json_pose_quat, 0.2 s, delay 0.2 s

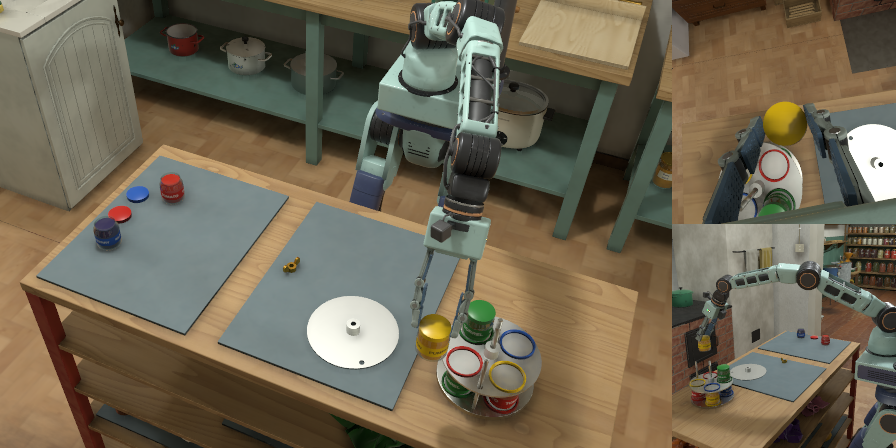R 785 266 1055, 50 5 -87, 9 -100 0, 53. Base. Camera 1588 405 1999, -68 -28 -68, -40 91 3
{"arm": {"position": [0.785, 0.266, 1.055], "rotation": [0.012, -0.965, -0.045, -0.258], "gripper": 0.053}, "base": [0.000, 0.000, 0.000]}

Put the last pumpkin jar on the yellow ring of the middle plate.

{"arm": {"position": [0.770, 0.362, 1.056], "rotation": [0.026, -0.962, -0.083, -0.258], "gripper": 0.040}}
